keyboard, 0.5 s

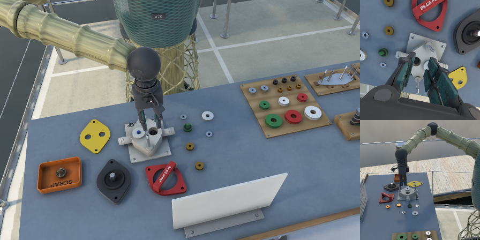R -96 737 583, -1 100 0, -97 -1 -23, 30. Base. Camera 879, 0 78 62, 100 0 0

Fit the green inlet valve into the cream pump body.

> d102 f35 w45
